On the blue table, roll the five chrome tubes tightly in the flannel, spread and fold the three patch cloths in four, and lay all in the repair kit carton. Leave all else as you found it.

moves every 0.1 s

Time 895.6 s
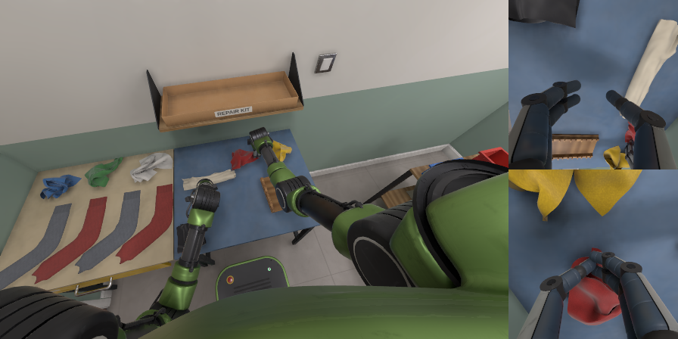C558 R502712408500600498517498401000t500495644i512503647m488502647e531636311 L452690332497599513462487591036t500527645i512474647m488474647e440655226

R501480495
R501487496
hold
hold
hold
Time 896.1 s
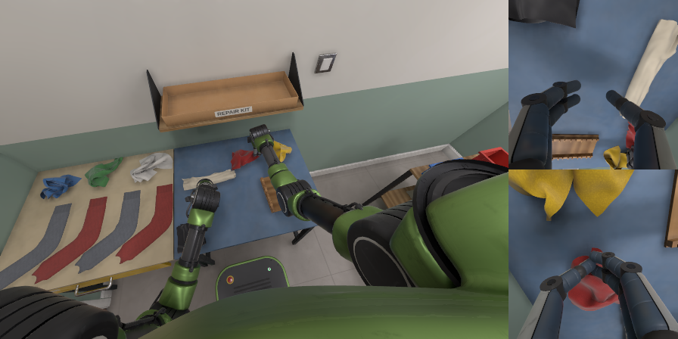C558 R502707407500600498517498401000t500495644i512503647m488502647e532638309 L452690332497599513462487591036t500527645i512474647m488474647e440655226

R500499499
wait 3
Rt500526484
R500500500t500518488i500485491m500486491
R500501500t500498497i500504498m500505498
R500502501t500481501i500514500m500517500
R500502501t500478502i500522501m500523501
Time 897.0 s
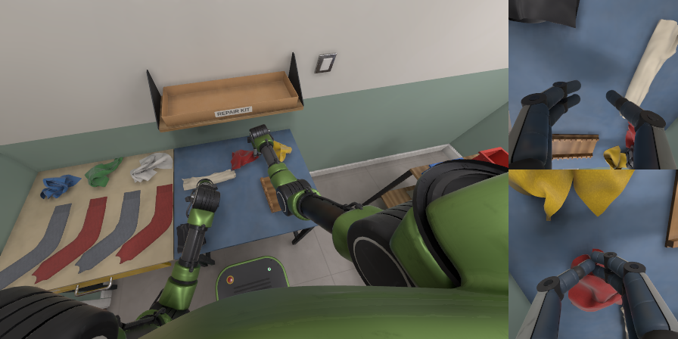C558 R502707407500600498517498401000t500491643i512507645m488507645e532637310 L452690332497599513462487591036t500527645i512474647m488474647e440655226

R500502501t500477503i500523501m500523501
R500502501t500489501i500514501m500513501
R500502500t500496500i500506500m500505500
R500501500
R500501500t500501500
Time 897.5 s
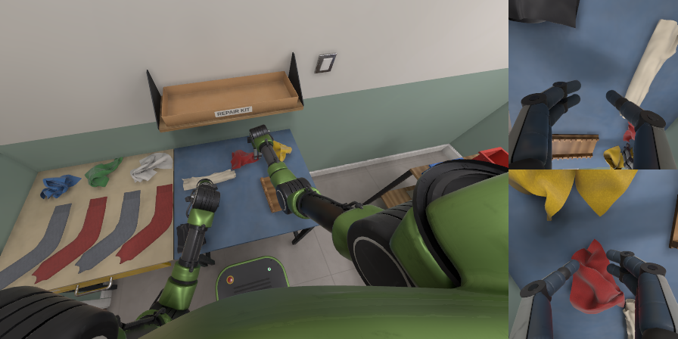C558 R502708408500600498517498401039t500471646i512527647m488527647e532637311 L452690332497599513462487591036t500527645i512474647m488474647e440655226

R500501500
R500501500
hold
hold
hold
R496505502
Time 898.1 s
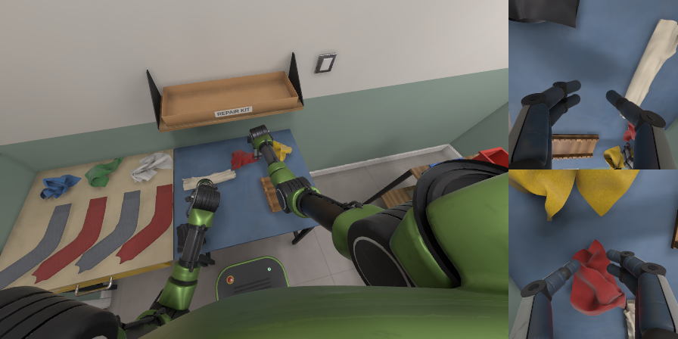C558 R502709408500600498517498401038t500472646i512527647m488527647e532636311 L452690332497599513462487591036t500527645i512474647m488474647e440655226

R493511504
R493515504
R497515502
R500513500501500500500
R500510499
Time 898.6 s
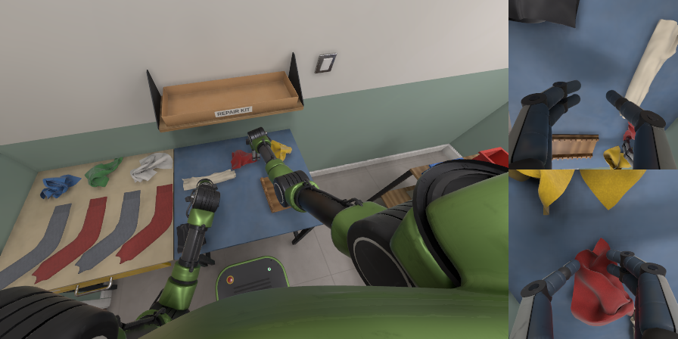C558 R500715410500600498517498401038t500472646i512527647m488527647e530633315 L452690332497599513462487591036t500527645i512474647m488474647e440655226

R500506498
R500503499
Rt500499500
hold
hold
Rt500504500i500495500m500495500
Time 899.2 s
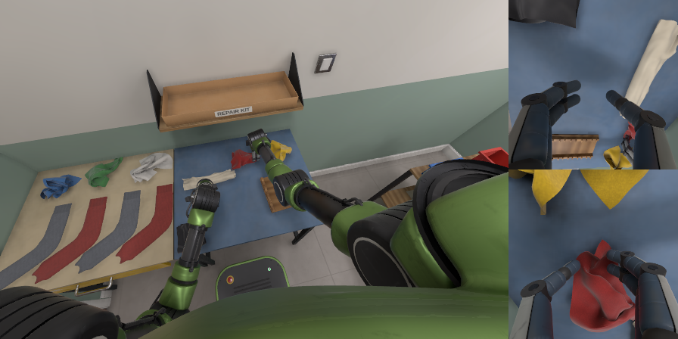C558 R500716410500600499517499401038t500472645i512527647m488527647e529632316 L452690332497599513462487591036t500527645i512474647m488474647e440655226

R501502498
Rt500504500i500495500m500495500
Rt500504500i500495500m500495500
Rt500504500i500495500m500495500
Rt500504500i500495500m500495500
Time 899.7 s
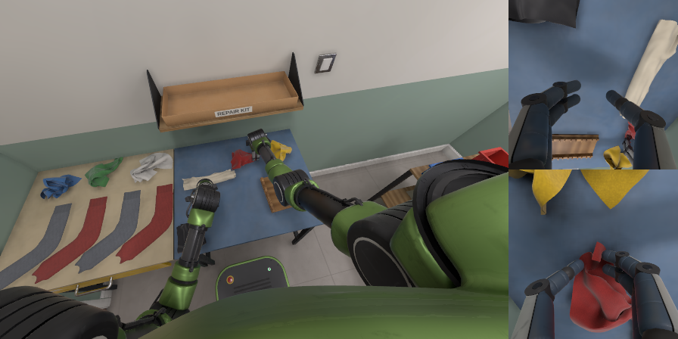C558 R500716410500600499517499401024t500478645i512520647m488520647e529632316 L452690332497599513462487591036t500527645i512474647m488474647e440655226

Rt500504500i500495500m500495500
Rt500504500i500495500m500495500
Ri500495500m500495500
Rt500504501i500495500m500495500
Ri500495500m500495500
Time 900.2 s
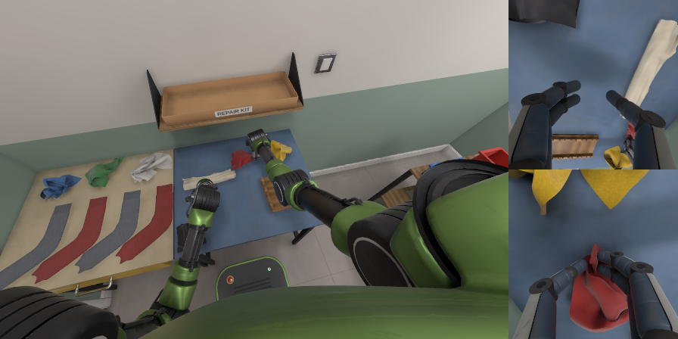C558 R500716410500600499517499401014t500483645i512514646m488513646e529632316 L452690332497599513462487591036t500527645i512474647m488474647e440655226

Rt500504500i500495500m500495500
Rt500505500i500495500m500495500
Rt500505500i500495500m500495500
Ri500495500m500495500
Rt500505500i500495500m500494500
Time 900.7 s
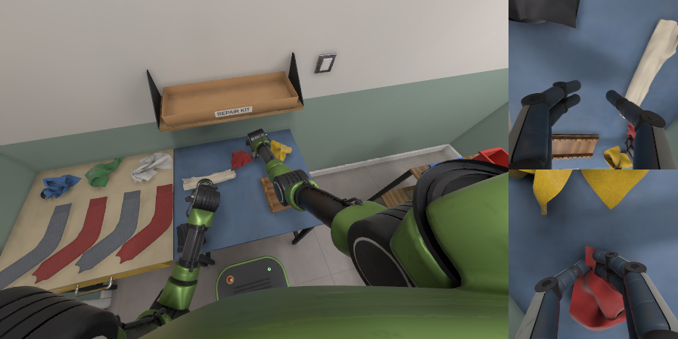C558 R500716410500600499517499401003t500488646i512508647m488508647e529632316 L452690332497599513462487591036t500527645i512474647m488474647e440655226

Rt500501500i500494500m500494500
Ri500494500m500493500
Rt500506498i500495498m500494498
Rt500518492i500488493m500487493
Rt500527485i500481488m500480488
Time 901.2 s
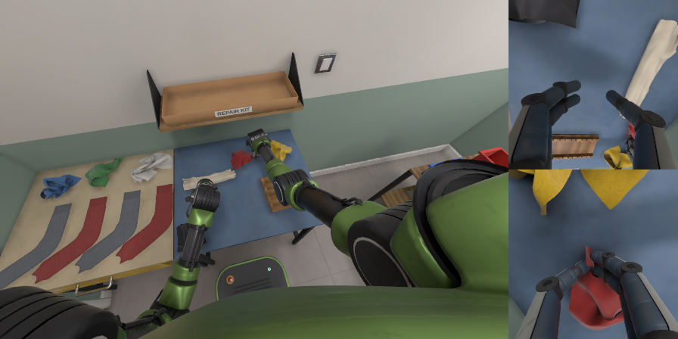C558 R500716410500600499517499401000t500490645i512503647m488504647e529632316 L452690332497599513462487591036t500527645i512474647m488474647e440655226

Rt500529483i500478487m500478487
Ri500479488
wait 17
R501500497
R501498497
R501493496
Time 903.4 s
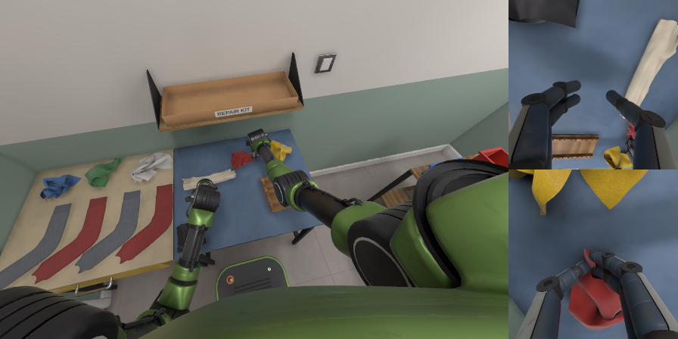C558 R500716410500600499517499401000t500491645i512503646m488504647e530633315 L452690332497599513462487591036t500527645i512474647m488474647e440655226

R501489495
R501484495
R501481494
R502479494
R502480494
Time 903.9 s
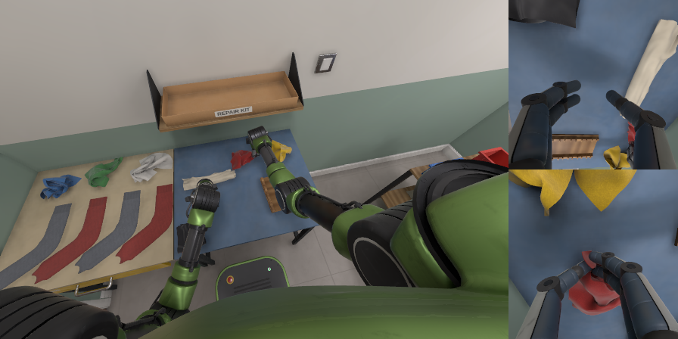C558 R500709408500600499517499401000t500492645i512502646m488504647e531636311 L452690332497599513462487591036t500527645i512474647m488474647e440655226

R501486496
hold
hold
hold
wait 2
R500495498502500500500
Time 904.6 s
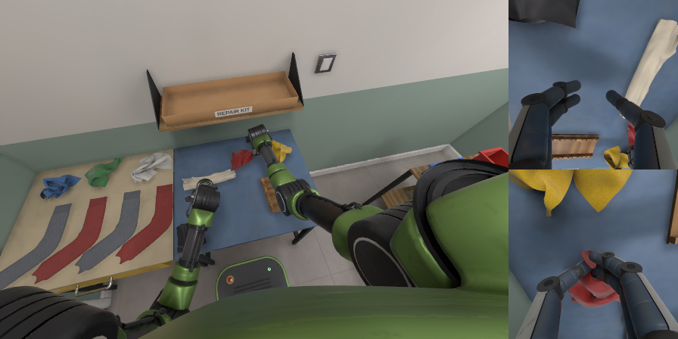C558 R500707407500600499517499401000t500492645i512502646m488504647e531637309 L452690332497599513462487591036t500527645i512474647m488474647e440655226

R499490496504500501500
R498484493506500501500
R498479490508500502500
R497474489510500502500
R497472488510500503500
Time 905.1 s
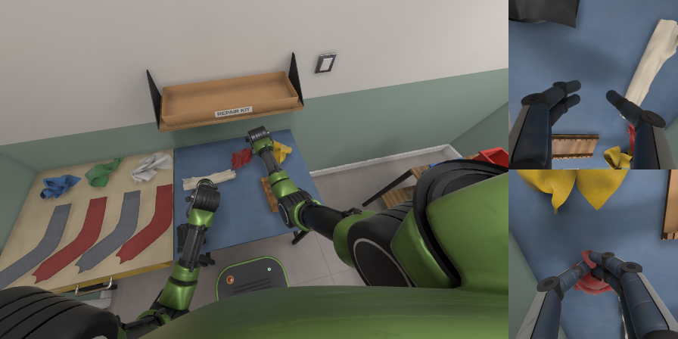C558 R500700405498600508517508402000t500492645i512502646m488504647e533643301 L452690332497599513462487591036t500527645i512474647m488474647e440655226

R496470488510500502500
R496470489509500502500
R496470490509500502500
R495470490508500502500
R495470491508501502500
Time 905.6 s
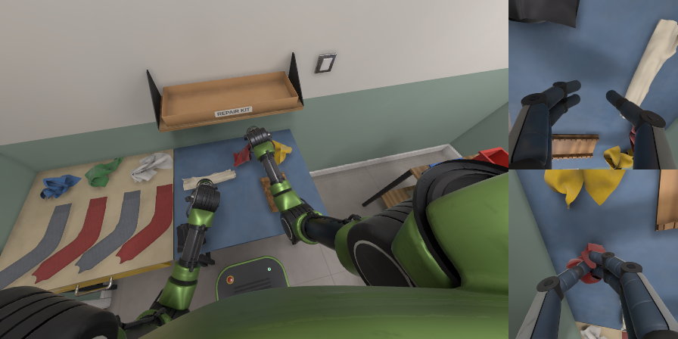C558 R497686400495597523516524404000t500492644i512502646m488504647e536647292 L452690332497599513462487591036t500527645i512474647m488474647e440655226

R495470491507501502500
R495470491507501502500
R495470491507500502500
R495470490507500502500
R495471490507500502500
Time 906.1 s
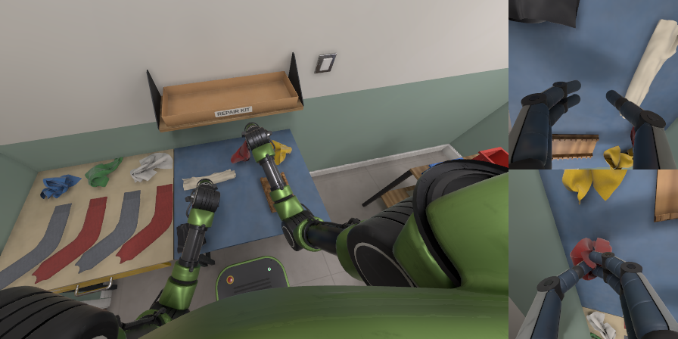C558 R495674397492594533514534407000t500492644i512502646m488504647e536649286 L452690332497599513462487591036t500527645i512474647m488474647e440655226

R496470489507501502500
R496470489507501502500
R497470489506501501500
R497470489505500501500
R497470489504500501500
